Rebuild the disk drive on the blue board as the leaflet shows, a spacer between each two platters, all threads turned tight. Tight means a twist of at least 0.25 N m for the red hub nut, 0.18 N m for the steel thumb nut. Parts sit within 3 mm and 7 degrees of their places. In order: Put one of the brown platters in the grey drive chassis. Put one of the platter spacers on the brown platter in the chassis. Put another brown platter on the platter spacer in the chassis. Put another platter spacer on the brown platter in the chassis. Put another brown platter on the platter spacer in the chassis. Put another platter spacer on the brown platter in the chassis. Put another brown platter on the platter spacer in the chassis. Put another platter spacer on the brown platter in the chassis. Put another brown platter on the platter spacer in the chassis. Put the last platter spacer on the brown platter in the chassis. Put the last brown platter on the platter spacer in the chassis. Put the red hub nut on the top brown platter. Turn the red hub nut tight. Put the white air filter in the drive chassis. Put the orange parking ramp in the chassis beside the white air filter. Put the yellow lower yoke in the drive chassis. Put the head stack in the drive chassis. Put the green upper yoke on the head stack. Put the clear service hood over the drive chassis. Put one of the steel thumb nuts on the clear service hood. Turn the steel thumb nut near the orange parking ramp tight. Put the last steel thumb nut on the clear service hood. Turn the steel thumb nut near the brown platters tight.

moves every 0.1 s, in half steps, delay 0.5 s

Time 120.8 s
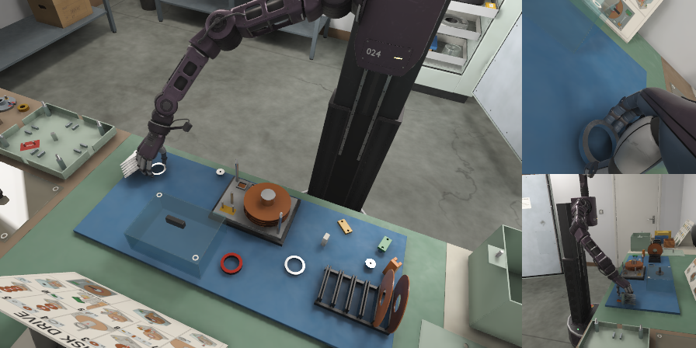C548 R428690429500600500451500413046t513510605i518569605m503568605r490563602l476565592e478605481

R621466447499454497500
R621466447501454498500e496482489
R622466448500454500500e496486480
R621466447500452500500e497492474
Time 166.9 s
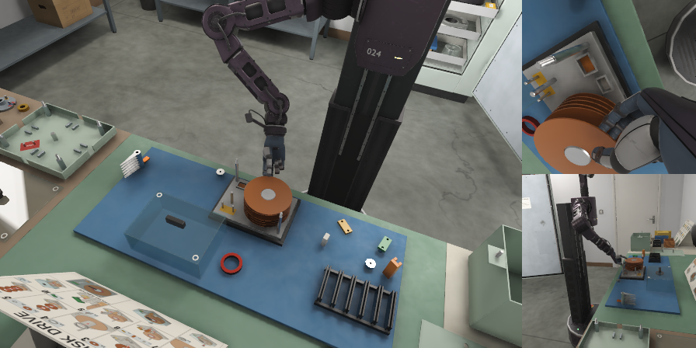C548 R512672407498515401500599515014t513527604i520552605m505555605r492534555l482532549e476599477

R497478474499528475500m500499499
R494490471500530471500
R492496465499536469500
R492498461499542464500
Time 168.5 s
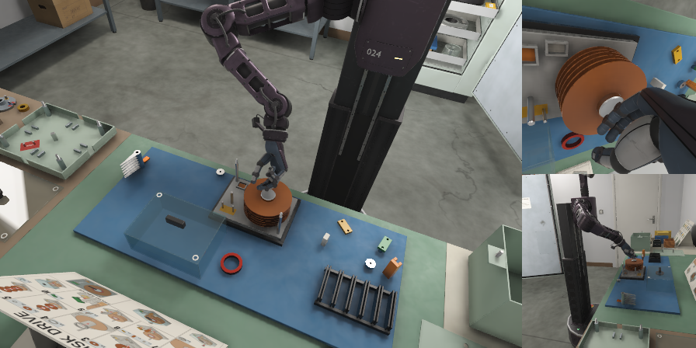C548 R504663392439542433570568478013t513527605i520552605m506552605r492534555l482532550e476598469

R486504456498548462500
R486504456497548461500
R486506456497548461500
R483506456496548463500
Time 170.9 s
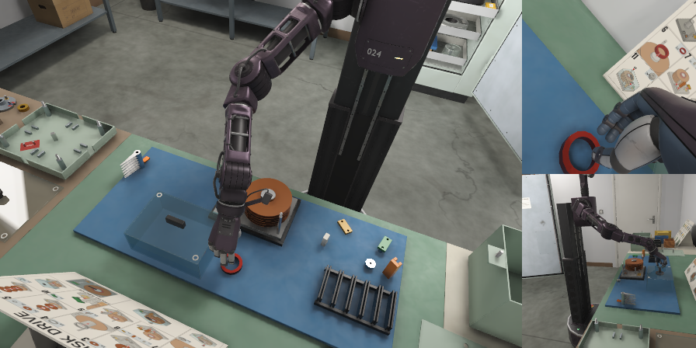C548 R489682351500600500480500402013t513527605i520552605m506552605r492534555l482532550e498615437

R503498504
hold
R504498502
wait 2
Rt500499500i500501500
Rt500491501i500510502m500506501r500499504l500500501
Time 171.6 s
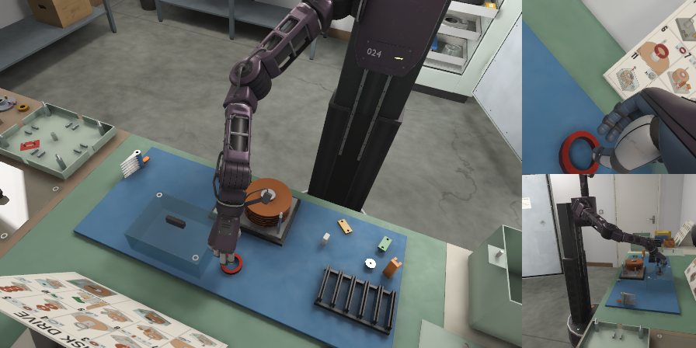C548 R489682351500600500480500402013t513527605i520552605m506552605r492534555l482532550e498615437

Rt499478502i500524502m499518503r499501521l501498512
Rt500468500i498529500m499525502r497522542l499508532
Rt500471498i498526497m498527500r498549542l495535539
Rm498520498r499550526l493553525
Ri499507498m499513498r500532507l495543507
Rr500515498l499523496
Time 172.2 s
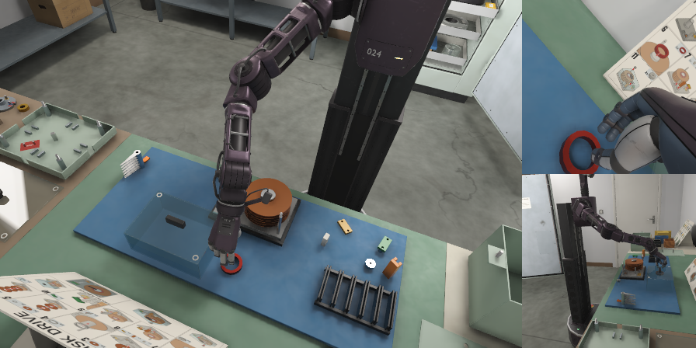C548 R489681351500600500480500402021t513523605i520558607m506555606r492533558l482532551e498615437

Rm500503499r500508498l500510495
Rt500499500
R504508502t500509501i500490501m500490499r500496500l500498501
R504526502m500489500r500495500l500494503
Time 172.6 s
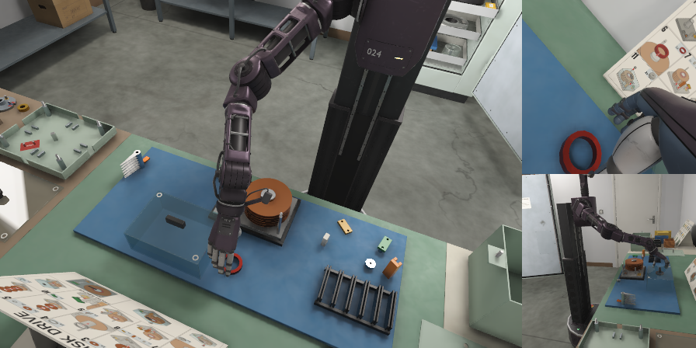C548 R489681351500600500480500402081t512492604i518588605m503585607r489579604l477571592e498615437

R504536502i500494500m500495500r500495500
R503536504t500502500i500501500m500499500r500494500
R504534502t500507501i500497500m500498500
R501530503499502502500t500501500i500498500m500498500l501498501
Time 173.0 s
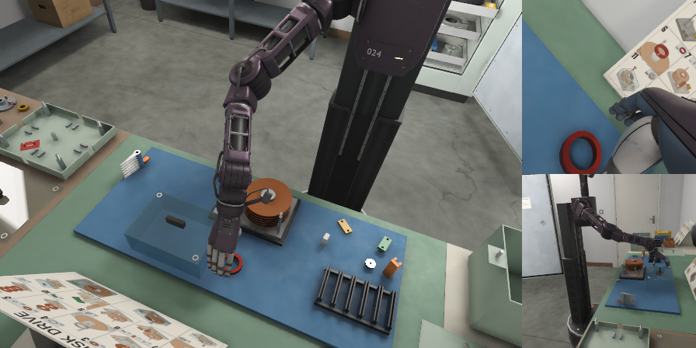C548 R489682351500600500480500402081t512490603i518588604m503589605r490589602l476587586e498615437

R504522502r500499500
Ri500501500l500499500
Rl500501500
hold
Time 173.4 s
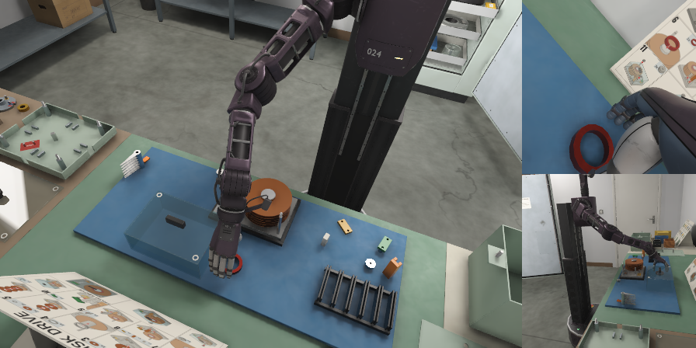C548 R489689352500600500480500402069t513499604i518581605m503581605r490581602l476580589e501618435

hold
Rt500506500i500496500m500495500r500496500l500490502
Rl500498501
Ri500496500m500495500r500496500l500496501
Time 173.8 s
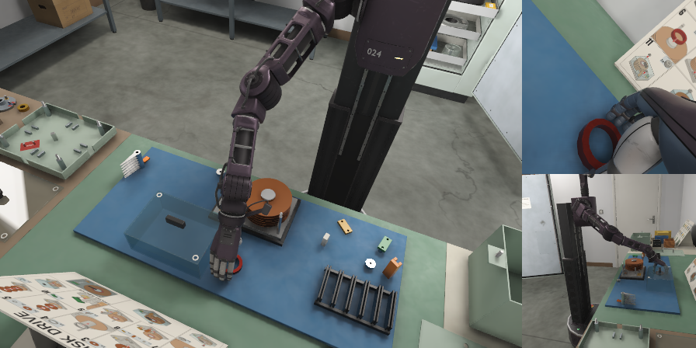C548 R489693351500600500479500402066t513500604i518578605m503579605r490579602l477578590e504620434

Rt500505500i500496500m500495500r500495500l500494500
Rt500505500i500495500m500495500l500493501
Rt500505500m500495500r500495500l500495500
Rt500499500i500501500m500495500r500495500l500495500
Rt500499500i500501500m500495500r500495500
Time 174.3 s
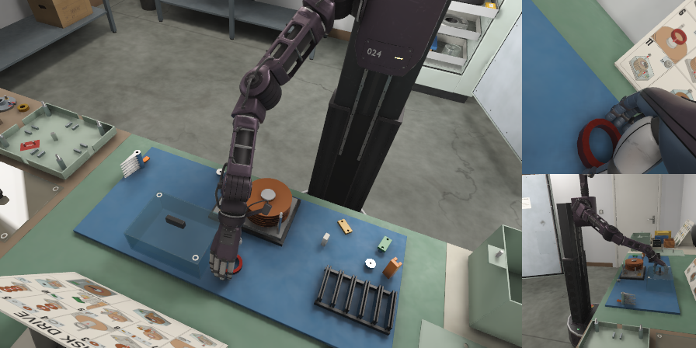C548 R489693351500600500479500402058t513505604i517575605m503576605r490576602l476576591e504620434

Rt500504500i500498500m500499500r500498500l500501500
Rt500511500i500495500r500499500
Rt501515499i500493500m500499500
Rm500498500
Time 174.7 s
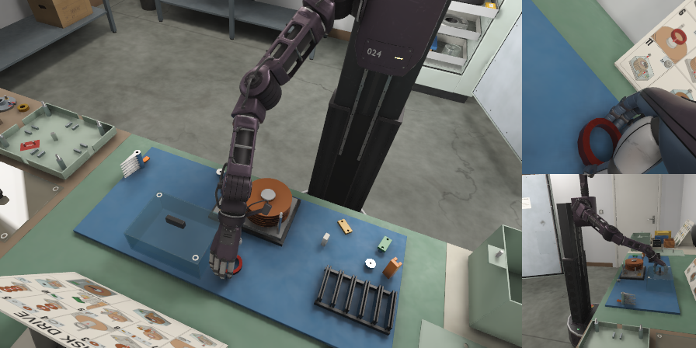C548 R489693351500600500479500402052t513507604i518572605m503572605r490570602l477568592e504620434

Ri500493500m500496500r500499500
Rt500512499i500492500
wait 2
R502468501500498500500
R505438504500494500500
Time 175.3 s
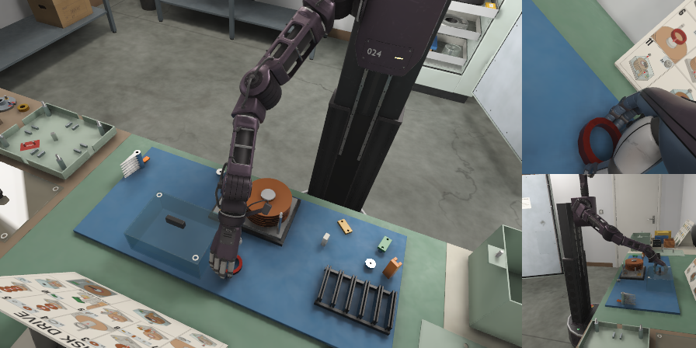C548 R489693352500600500479500402051t513509605i518572605m503572605r490567602l477568592e504620434

R510430516500482500500e443466535
R517442530500468500500
R525452541500454500500
R529456547500444500500
R533458551501438498500
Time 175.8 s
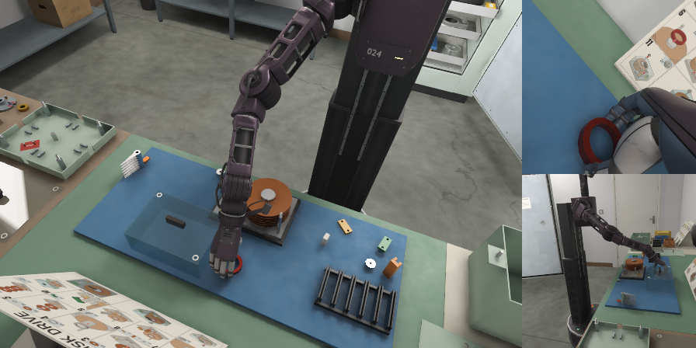C548 R489691352500600500480500402050t513509605i518572606m503572606r490566602l477568592e503619435

R534462554501436498500
R535462557501434498500
R533466556501434498500
R535466557501434498500
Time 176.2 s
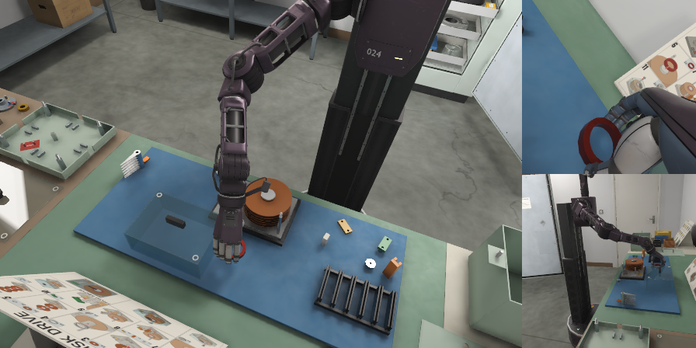C548 R492679357499600500500500400050t512509605i518572606m503572606r490566602l477568592e492613443

R535466557500434500500
R535466557500434500500
R534468554501432498500t502512499i499492500m501495499
R532474553501436498500
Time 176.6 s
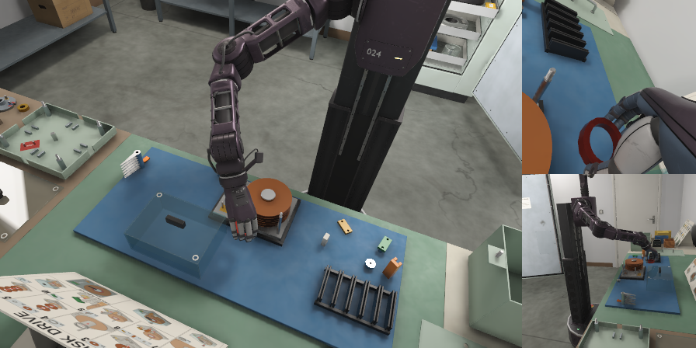C548 R498671368499600500543500410050t512509605i518572606m503572606r490566602l477568592e486609451

R530480548501440498500
R527492542500450500500e497492496
R522506533500458500500e499490493
R515528520502474501500e502496490
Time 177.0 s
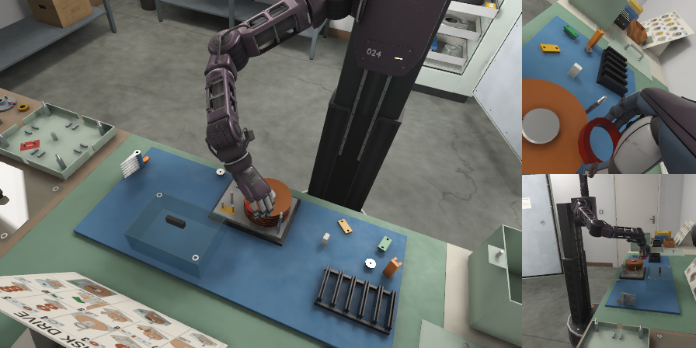C548 R505664379499600499579500439050t512509605i518572606m503572606r490566602l477568592e483607456

R507542508e507508490
R504532502e505510494
hold
hold
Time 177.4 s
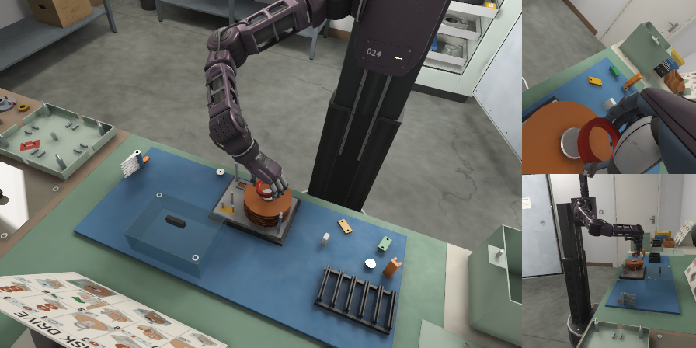C548 R510661389500600499597500476050t514509605i518572606m504572605r490566602l477568592e482605457

hold
hold
R500506500501500498500
R500514500502500496500t499512499
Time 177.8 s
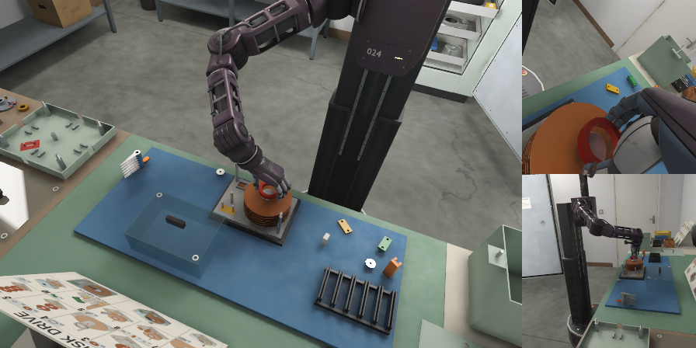C548 R512667392500600500599500487050t514509605i518572606m504572605r490566602l477568592e483606455

R500520500
R502518501
R502512501
hold
hold
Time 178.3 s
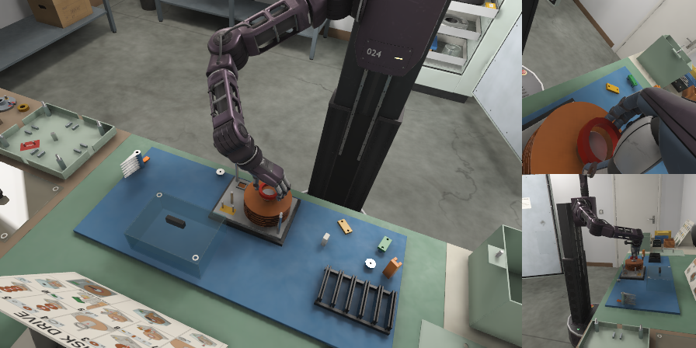C548 R512667392500600500599500487050t514509605i518572606m504572605r490566602l477568592e483606455

R502500501502528501500
R502502501500554500500
R504502502500566500500
R504502502500564500500
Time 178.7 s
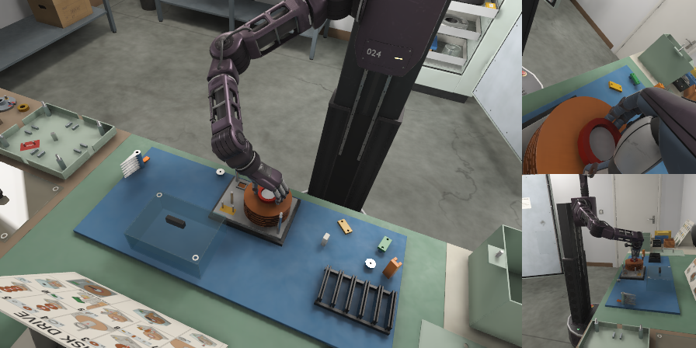C548 R511671392501600501599499487050t513509605i518572606m504572605r490566602l477568592e484608454

R502502501501542498500t502512499
hold
hold
hold
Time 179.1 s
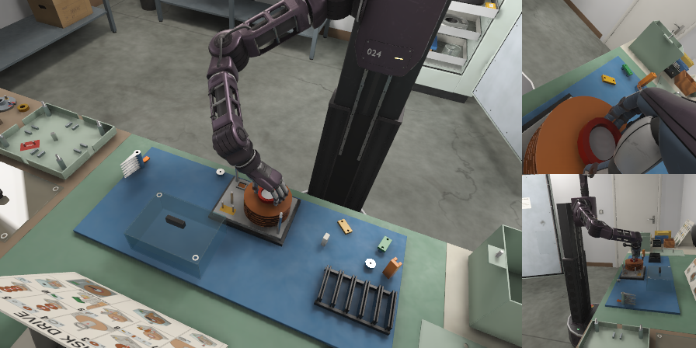C548 R511671392501600501595499469050t512509605i518572606m504572605r490566602l477568592e483608458

Rt502509500i499495500m500497500
Rt500503500i500498500m500499500
Rt500499500i500501500m500501500r500501500l500501500
Rt500497500i500503500m500503500r500504500l500503500
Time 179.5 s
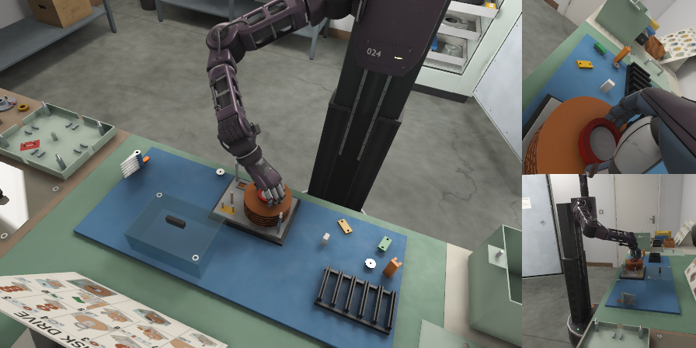C548 R511671392502600501582499442050t512509605i518572606m504572605r490566602l477568592e481607464

Rt500495500i500505500m500505500r500506500l500506500
Rt500492500i500507500m500506500r500511500l500509498
R504498500t500494500i500503500m500503500l500507498
Rt500497500i499500500
R504498497498498499500
R510498487496486498500
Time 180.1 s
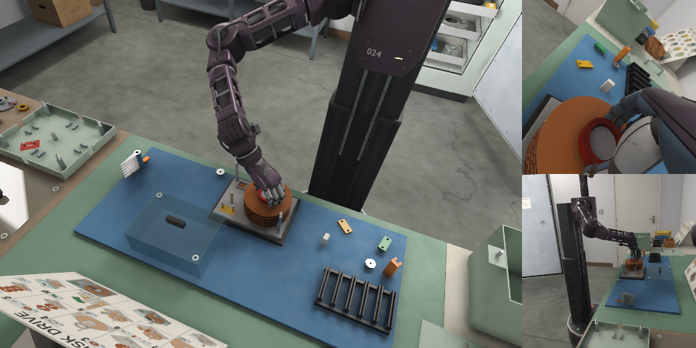C548 R511672392502600501582499442054t512507605i518574606m504573605r490567602l477570592e481607464

R520496481495472496500e510506465
R531496504497462496500
R543496531499460497500t500503500
R559498535500460500500t501507501
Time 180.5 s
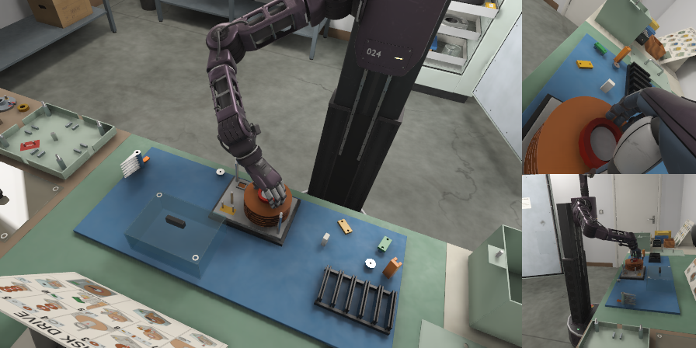C548 R511672392502600501582499442065t512501605i518579606m504578605r490577602l476578590e481607464

R569496517500462500500t501510501
R561496483500468500500t498512501
R538498454500476500500t494512501
R503500442500486500500t491508500
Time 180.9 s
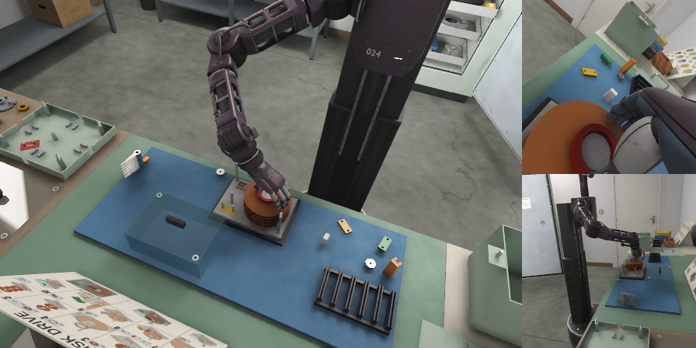C548 R514671390504600499588496454069t513496604i517578606m504578605r490578602l476579590e482608460

R473502445t489501500
R448502471t490495500
R438500499t493490500
R450500531t497487500
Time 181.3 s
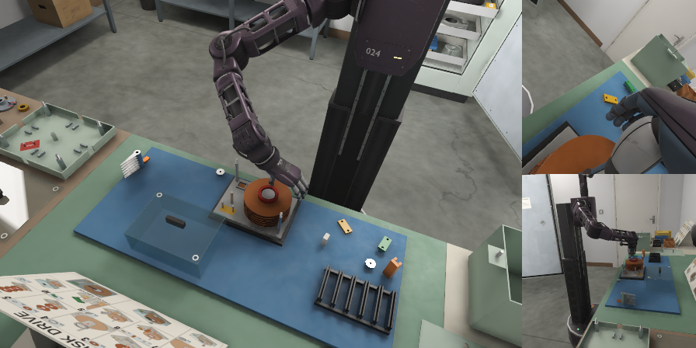C548 R525671395505600501598495481067t521499604i517578606m504578605r490578602l476579590e484610456

R471502552t503486500e475488543
R501500563t508490500
R531498557t512496501
R553498532t513503502
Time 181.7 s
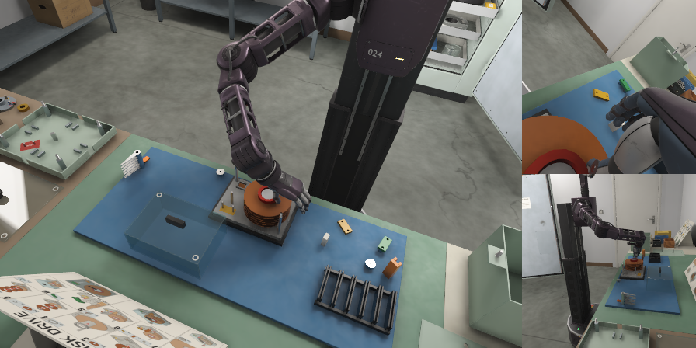C548 R523671384505600501599495487051t510514604i517578606m504578605r490578602l476579590e488611447

R565498502t509508501
R557498469t503510501
R536500448t497510501
R502500441t492507501
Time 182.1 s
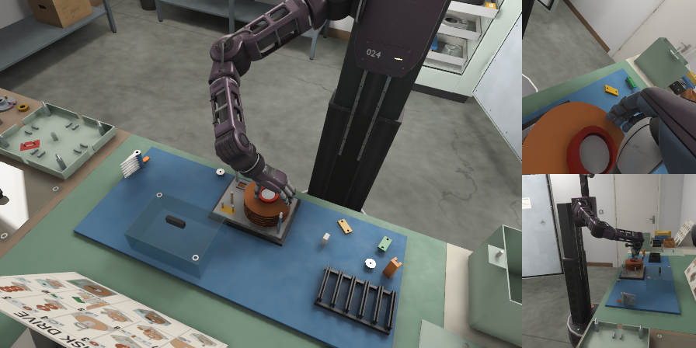C548 R515671390505600501599495487068t501497603i517578606m504578605r490578602l476579590e484609455

R471500444t489501500
R448500469t488495500
R437502497t489488500
R445502531t494483500
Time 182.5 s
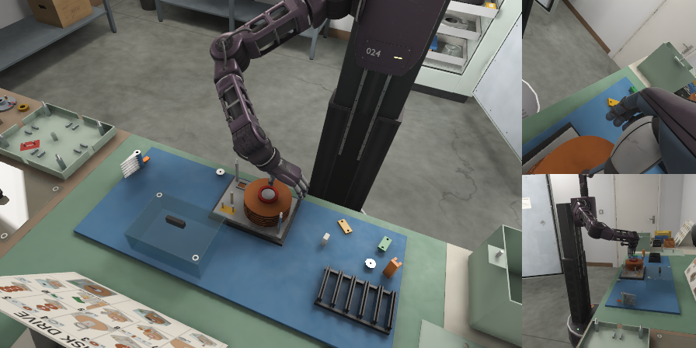C548 R524671396505600501599496487071t521495604i517578606m504578605r490578602l476579590e485610455

R464502556t501481499e473486543
R498502565t508486499
R531498557t512494500
R554498530t511500501
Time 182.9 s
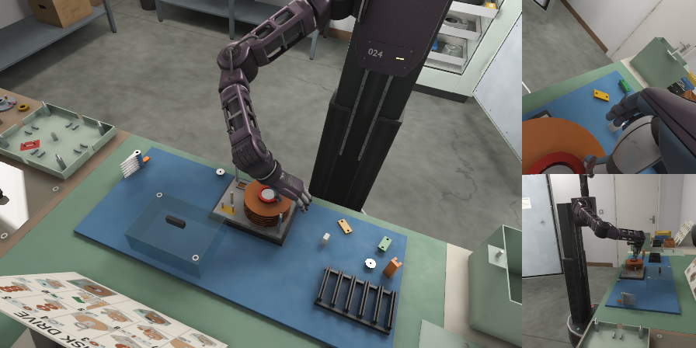C548 R523671384505600501599495487049t514516604i517578606m504578605r490578602l476579590e489611447

R564498501t508505502
R556500471t503508502
R535500450t496510502
R503500437t494509501
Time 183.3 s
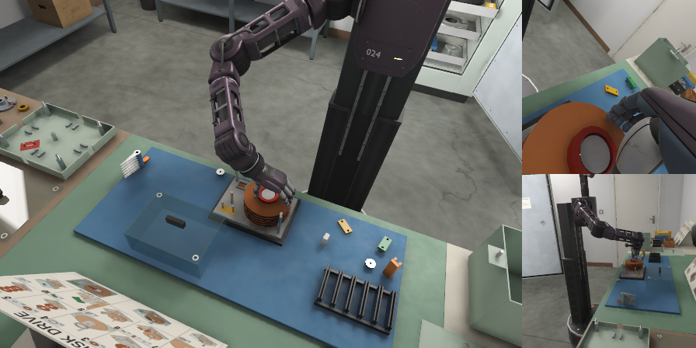C548 R515671391505600501599495487069t502497602i517578606m504578605r490578602l476579590e484609455

R475500437t488506501
R447502462t486496500
R430502493t487489500
R438502533t488482499
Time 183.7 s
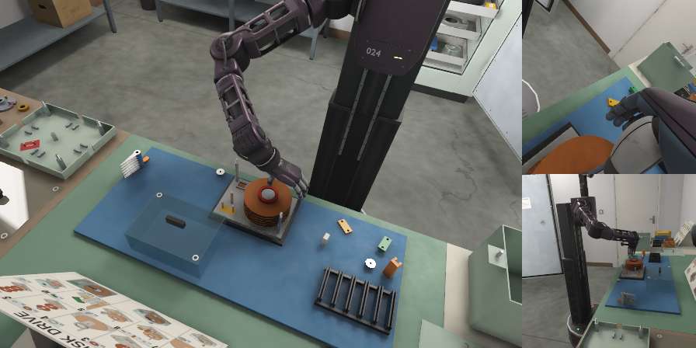C548 R525671395505600501599496487073t524492603i517578606m504578605r490578602l476579590e485610455

R460502561t495480499
R497500572t502484499e470488559
R533498562t508492500e478490551
R558498532t507498501e492498521
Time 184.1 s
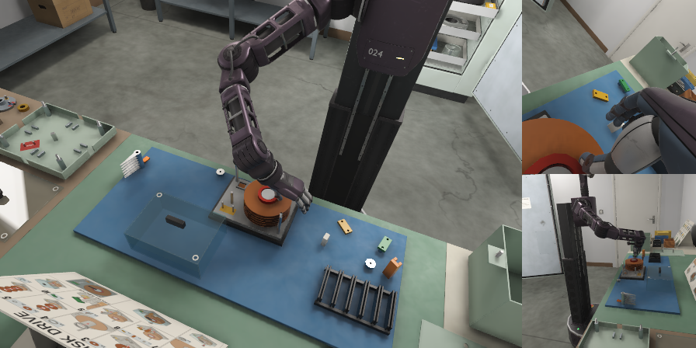C548 R524671384505600501599495487049t518516604i517578606m504578605r490578602l476579590e489611447

R568500501t507503501
R560500467t503507501
R538498443t498509501
R502498430t493509501
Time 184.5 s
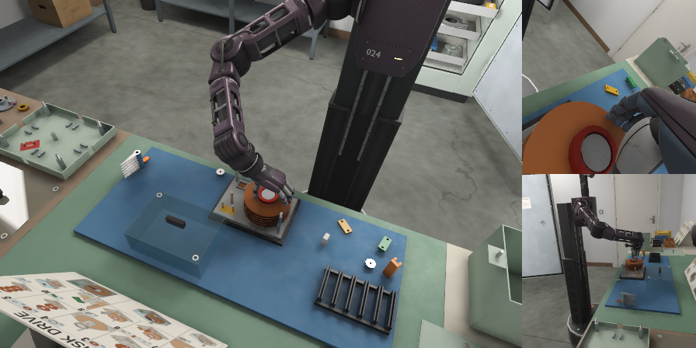C548 R514671391505600501599495487068t503498603i517578606m504578605r490578602l476579590e484609455

R469498434t488505501
R442500459t485498500
R426502487t484491500
R433506528t484483499
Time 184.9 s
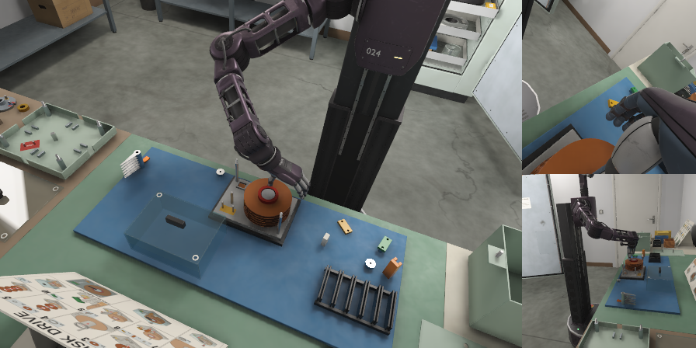C548 R526671396505600501599495486073t521492603i517578606m504578605r490578602l476579590e484610456

R455508558t492479499
R492506572t500482499e472490558
R529504565t507490500
R559500535t510498501
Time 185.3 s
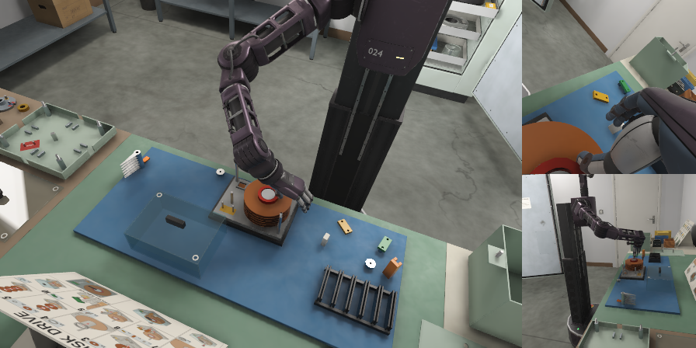C548 R524670384505600501599495486049t520516604i517578606m504578605r490578602l476579590e489611447

R572500503t510504502
R563500466t506509502
R542500440t499509501
R502500430t493506501
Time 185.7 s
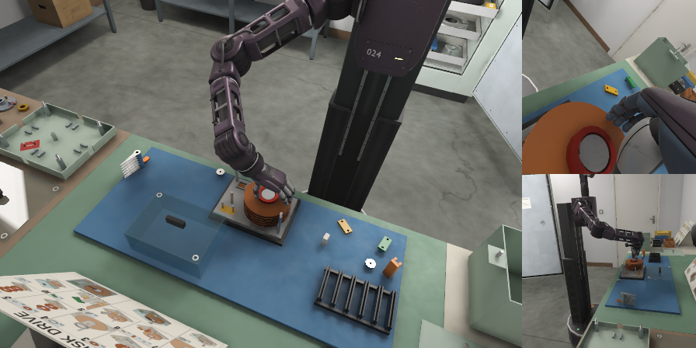C548 R515671392505600500599496487068t500497601i517578606m504578605r490578602l476579590e484609455

R468500436t492501500
R440500463t489496500
R428500497t491491499
R438500533t495487499
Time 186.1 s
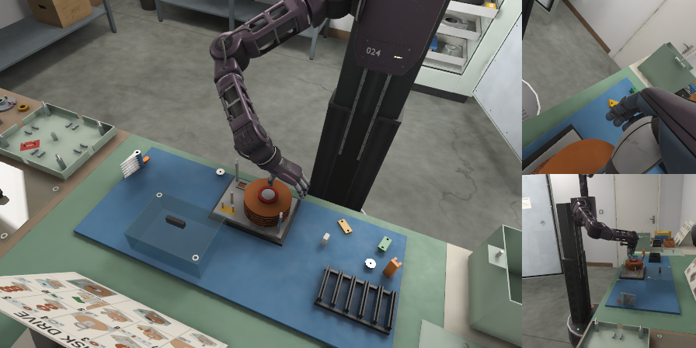C548 R526671396504600501599496486071t520494603i517578606m504578605r490578602l476579590e485610456

R458500555t501489499e471486546
R473502547500500504500t507492500
R483502523501500507500t510498501
R492502503501500507500t506501501
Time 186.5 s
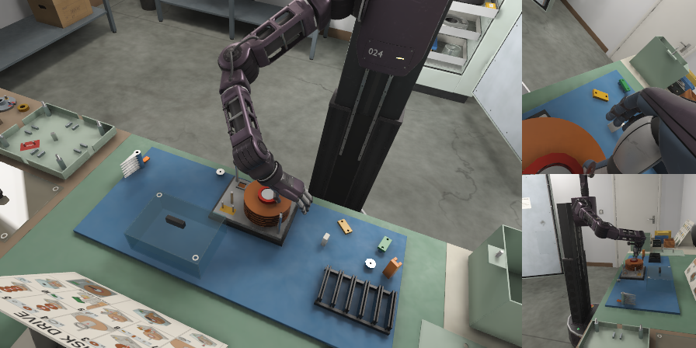C548 R524671384505600501599495487053t513512604i517578606m504578605r490578602l476579590e489611447

Rt503503502
Rt501503501
hold
Rt500505500i500497500m500495500r500496500l501491502
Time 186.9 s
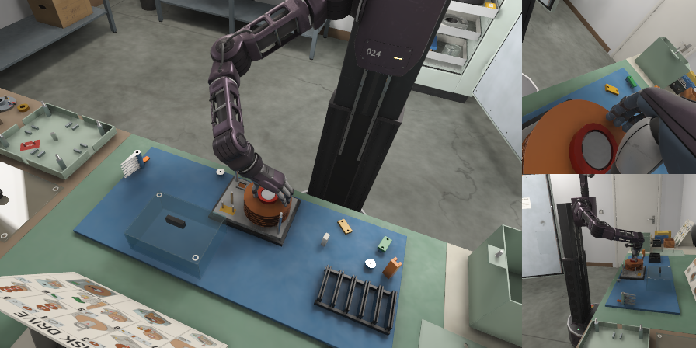C548 R514671391505600501599495487067t505499603i517578606m504578605r490578602l476579590e485609454

Rt500505500l501490502
Rt500505500m500495500r500496500
Rt500505500i500497500m500495500r500495500l500495500
Rt500505500m500495500l500496500
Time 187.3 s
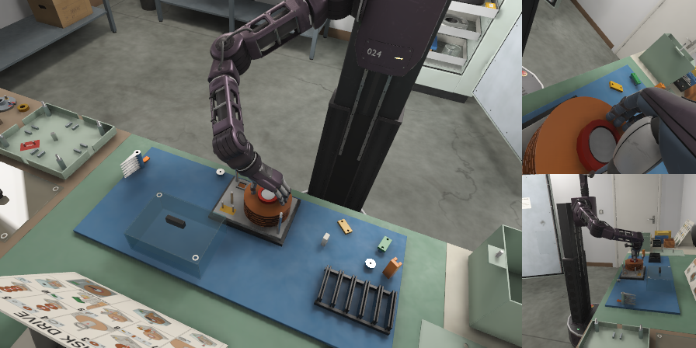C548 R512672392501600501599499487066t513500604i517578606m504578605r490578602l476579590e484609454

Rt499500500i500497500m500495500r500495500l500496500
Ri500497500m499500500r500495500l500496500
Rt500499500r500495500l500496500
Ri500497500r500495500l500496500
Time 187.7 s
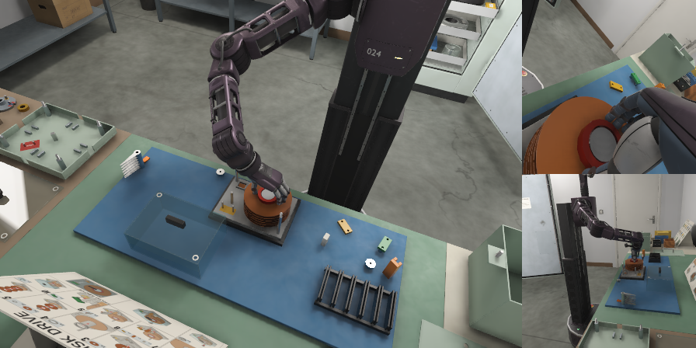C548 R512672392501600501599499487057t513505604i517575606m504573605r490574602l477570592e484609454

Ri500497500r500495500l500496500
Rt501517499i500494499m501495499r500501500l500506500
Rt502533494i500485498m501491498
R502500501500506500500t504544486i500478496m501487497
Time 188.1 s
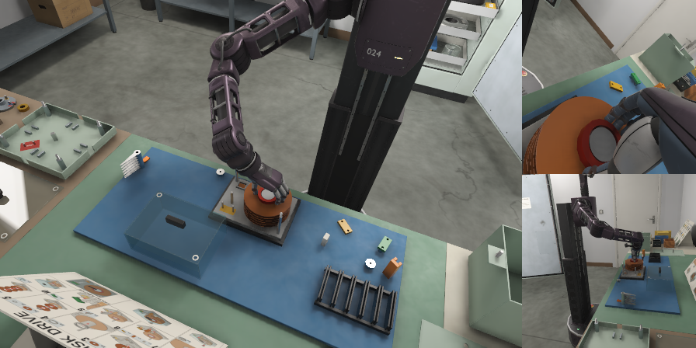C548 R512672392501600501599499487053t512505604i517572606m504571606r490569602l477565592e484609454

R504500500500536500500t504542487
R504498500500570500500t505543486i499474495m500484497r500497500l500497500
R504498502500590500500
R503500499500594500500t509542485
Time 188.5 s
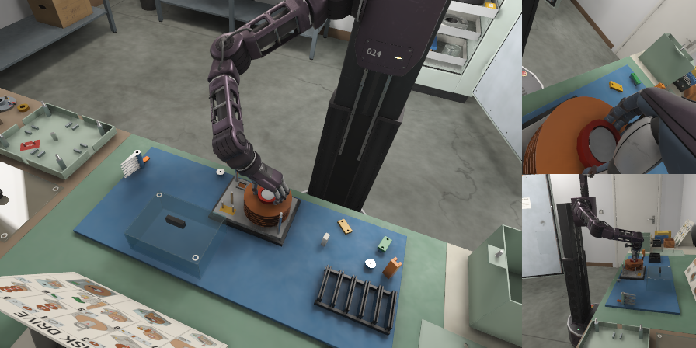C548 R512672392501600501599499487052t513506604i517570606m503570605r490564602l477562592e484609454

R503500499500592500500t510543485r500494499
R503500499500586500500
R504500500498588499500t512543485m500483496r500494499e505526545
R502500501498592499500
